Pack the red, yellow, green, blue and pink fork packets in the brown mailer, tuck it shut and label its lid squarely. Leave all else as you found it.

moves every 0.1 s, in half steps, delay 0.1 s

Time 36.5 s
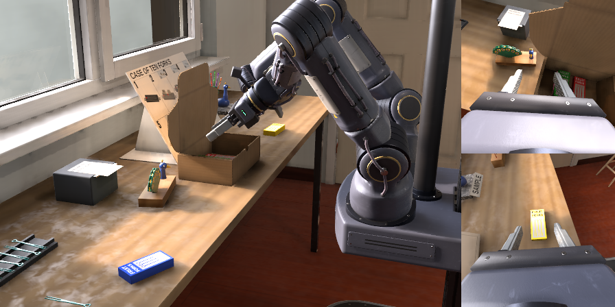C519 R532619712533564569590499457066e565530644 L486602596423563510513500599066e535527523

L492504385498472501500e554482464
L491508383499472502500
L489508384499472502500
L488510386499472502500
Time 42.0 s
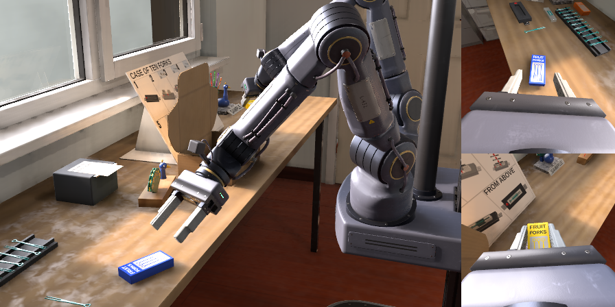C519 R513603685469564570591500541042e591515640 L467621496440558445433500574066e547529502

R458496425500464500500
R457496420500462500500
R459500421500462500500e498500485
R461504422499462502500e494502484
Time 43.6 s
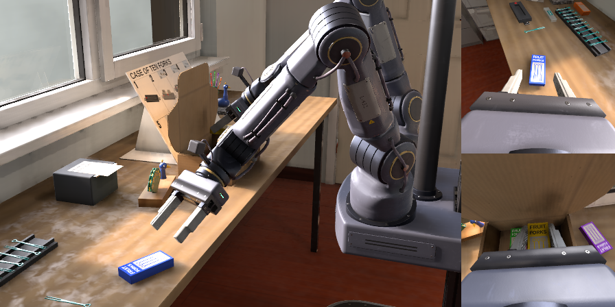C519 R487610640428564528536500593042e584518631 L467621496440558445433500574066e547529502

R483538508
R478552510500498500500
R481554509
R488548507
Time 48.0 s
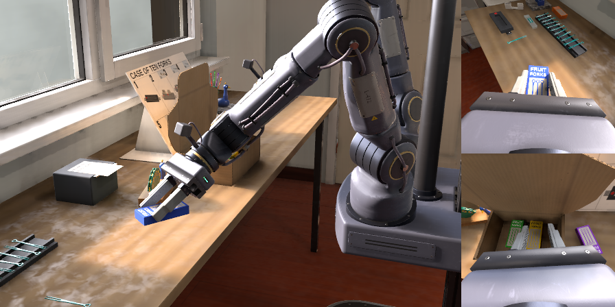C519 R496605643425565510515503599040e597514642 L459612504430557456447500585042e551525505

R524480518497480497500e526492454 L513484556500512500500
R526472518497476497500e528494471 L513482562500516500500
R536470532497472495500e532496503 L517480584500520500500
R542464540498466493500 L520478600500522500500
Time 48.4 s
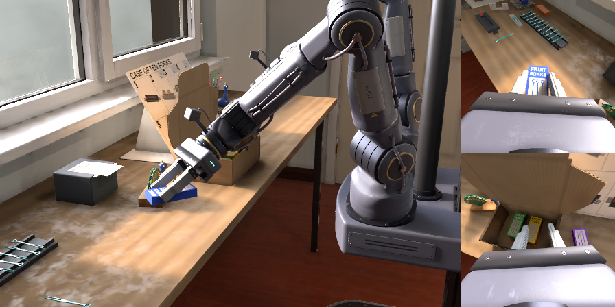C519 R501600647426567494497506600040e605512638 L462608517426557464456500590042e555522508

R543460544499464489500 L523480607500524500500
R541460545501464488500 L521482606500524500500
R539458545501464488500 L521484606500522500500
R535456550504464487500 L523488607500522500500e476508503
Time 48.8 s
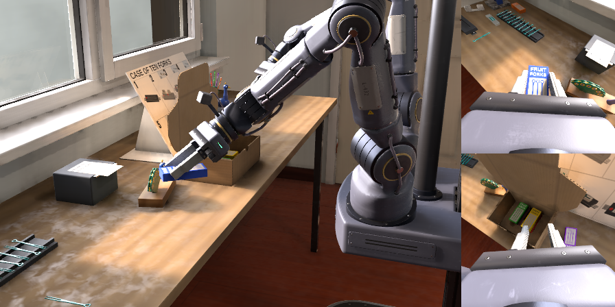C519 R510592655434571476472507596040e611512643 L466604539421557477472500596042e556521510

R530452553508466486500 L524490609502524501500e470510504
R520450552510466488500 L523492607502524501500
R506446552512464489500 L522492609500524500500
R490448549512466489500 L521494606500524500500
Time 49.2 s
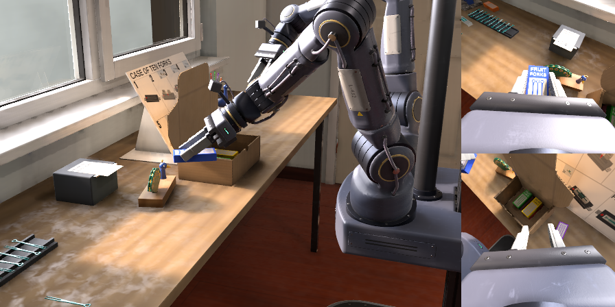C519 R516582666449578464450507586040e608512646 L471602562418557491489500599042e549523512

R471450541514464489500 L522496609500524500500
R455456533514464489500 L522498609500524500500
R437466523515466490500 L521502611500524500500
R428480510515466492500 L523506607502524501500e440528541
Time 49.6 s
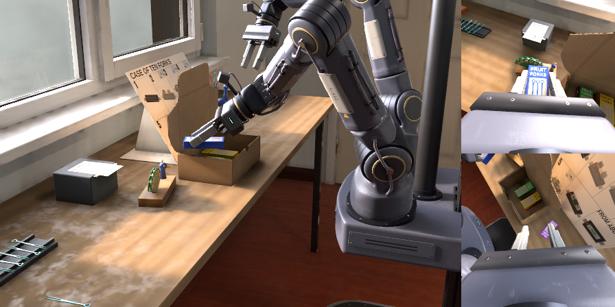C519 R511572675466586461430504571040e590516647 L475602585418557505506501600042e539526518

R421496499514466494500 L524508607502524501500e440532547
R419518491516466496500 L523514605500524500500
R428544481516466496500 L524520603500524500500
R447558476513468498500 L521524590500520500500
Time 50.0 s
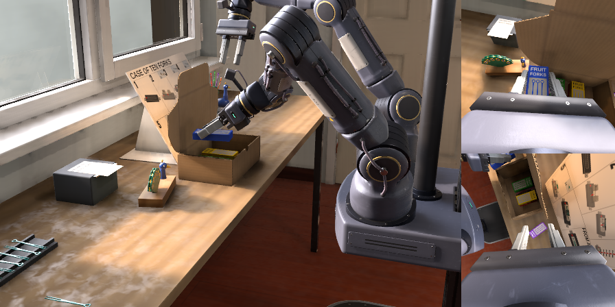C519 R495571677481592465415502552040e568528650 L480604608420557519523500597042e526532529

R469554478509476498500 L517524563502516501500
R488536484506486500500 L510518536502510501500
R499516489 L506508514
R501504496 L503502503500502500500
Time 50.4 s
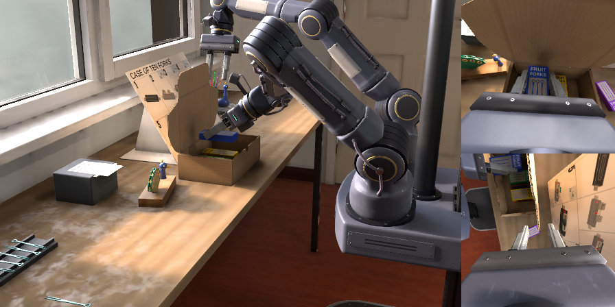C519 R487582673489595469407501536040e560535649 L483609623423557528534500594042e520537538

hold
hold
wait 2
R501498496 L501498498
hold
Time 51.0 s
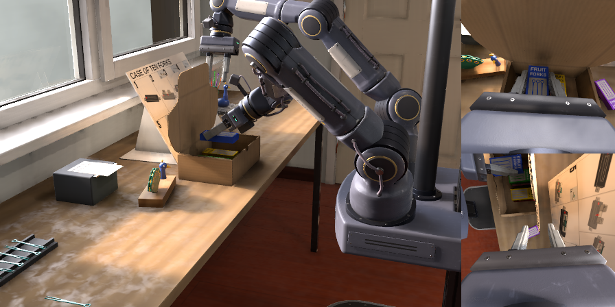C519 R487583672489595470406500535040e560534648 L483610623423557529535500594042e519538538

L501498498
hold
hold
L495508503
L486522506
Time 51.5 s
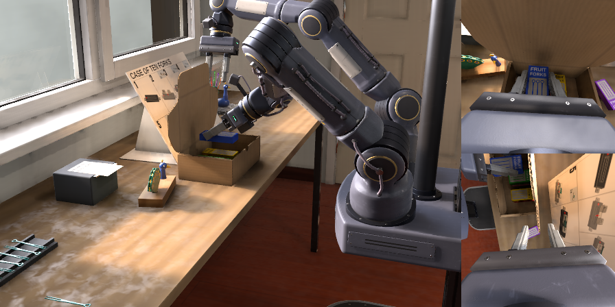C519 R487583672489595470407500535040e560534648 L483610623423557529535500594042e520538538

L479538508
L478548510
L483548508500502500500
L493540504500502500515
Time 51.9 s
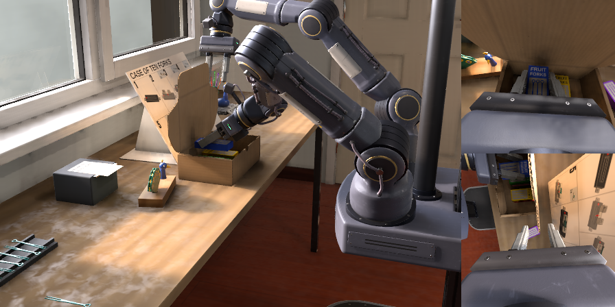C519 R487583672489595470407500535040e560534648 L479617625423557529535500594042e515543541

L498528501500500500514
L500518500
L501508498
L502502499
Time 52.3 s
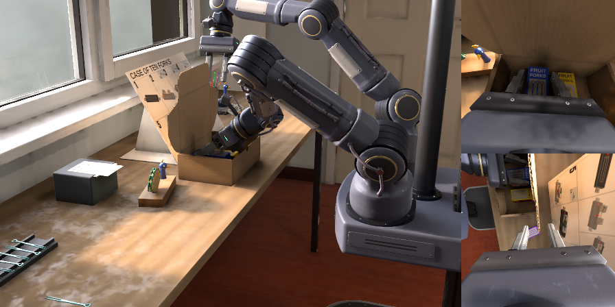C519 R487583672489595470407500535040e560534648 L478624626424558529536500593056e512547544

hold
hold
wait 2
R504500501 L504482499e503496490
R506500502 L509462497
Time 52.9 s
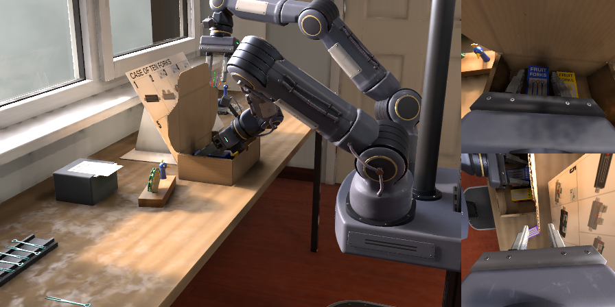C519 R487583672489595470406500535040e560534648 L478624625424558529536500593056e512547543

R506498502 L529440488
L547426481500502500484
L550426471494512498500
L542432463489524495500
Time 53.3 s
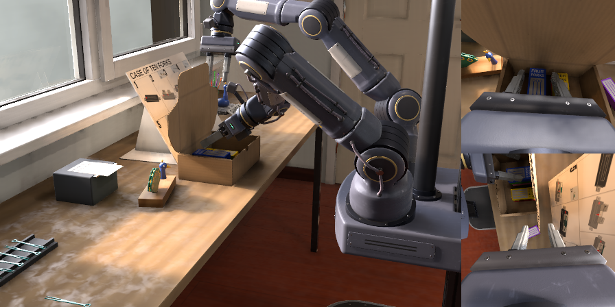C519 R488583673489595470406500535040e560534648 L483613623424558530536500593056e518540539

L530436455488532492500
L519442451486534492500
L510446451486534492500
L504446451487534494500e590470435
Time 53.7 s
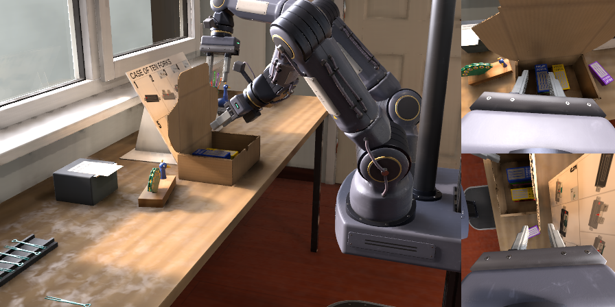C519 R488583672489595470406500535040e560534648 L490600614434564539555506584040e535527521

L498448451487534494500e573484443
L490454455485532494500e542500450
L485458460485534494500e505522447
L480462463485534494500
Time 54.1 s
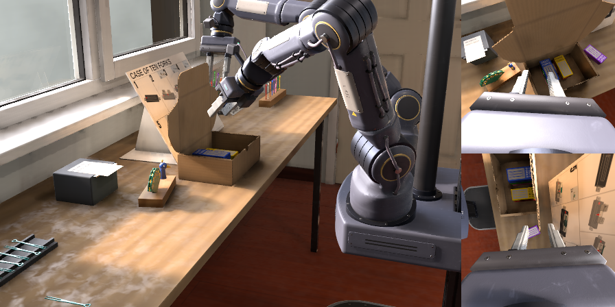C519 R488583672489595470407500535040e560534648 L489589604447571546573511567040e551523509

L475466463485534494500
L470468466485534494500
L467474471485534494500
L463478478485534494500
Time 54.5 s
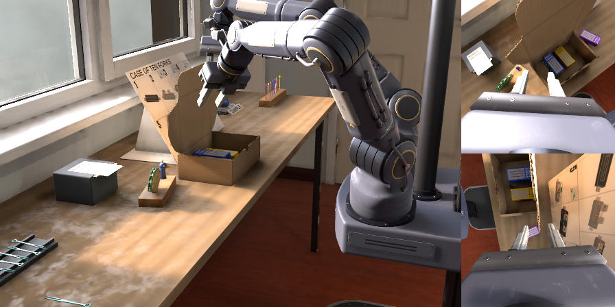C519 R487583672489595470407500535040e560534648 L484582597462578550588513546040e544532499

L460482486487534494500
L459486490487534494500
L459492496485534494500
L462494501485532494500
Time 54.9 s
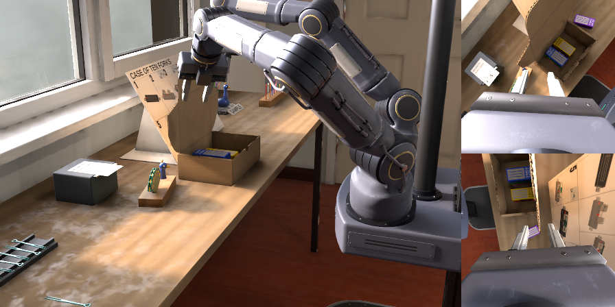C519 R487583672489595470407500535040e560534648 L475578593479584550597512521040e530543500

L462498508485532495500
L464500510487532496500
L466506515487534494500
L470510518485534494500
